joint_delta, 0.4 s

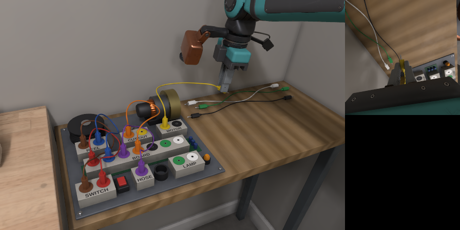R joints -10 3 101 6 74 -83, 675 130 105, 0 10 -100, -100 -3 -1, 13. Camera 52 408 461, 80 -18 -57, -18 -98 5

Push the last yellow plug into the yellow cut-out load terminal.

R478447597811371503487
